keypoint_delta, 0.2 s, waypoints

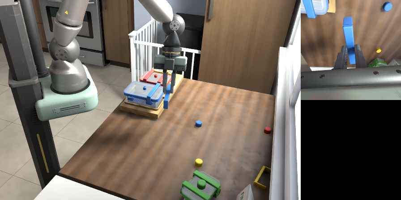R 68 524 872, -6 94 -33, 98 -1 -20, 15. Base. Camera 686, 0 55 84, 100 -1 0

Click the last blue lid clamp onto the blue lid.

R462499550508501500478501503 B500500500
